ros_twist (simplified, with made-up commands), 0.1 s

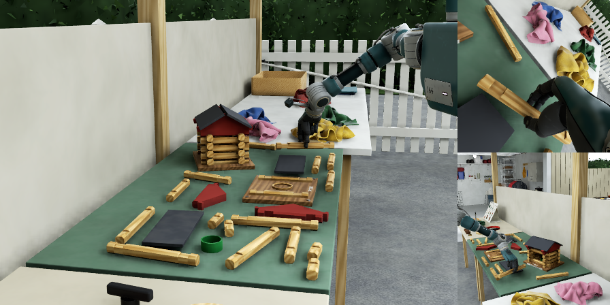R 246 -695 56, 0 -1 -100, 1 -100 1, 17, tips 16 32 124, 24 63 126, 6 63 126, -9 41 58, -21 40 52. Base. Camera 811 1352 524, -13 -96 -23, -99 14 -1

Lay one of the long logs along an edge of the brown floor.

twist: {linear: {x: 0.133, y: 0.232, z: 0.013}, angular: {x: -0.03, y: 0.02, z: 0.69}}
gripper: {position: 0.002}
thumb: {thumb_x: 0.000, thumb_y: 0.000, thumb_z: 0.000}
index: {index_x: 0.000, index_y: 0.000, index_z: 0.000}
middle: {middle_x: 0.000, middle_y: 0.000, middle_z: 0.000}
ring: {ring_x: -0.009, ring_y: 0.007, ring_z: -0.017}
little: {little_x: 0.000, little_y: 0.000, little_z: 0.000}
cmd_vel: {linear: {x: 0.000, y: 0.000}, angular: {z: 0.00}}
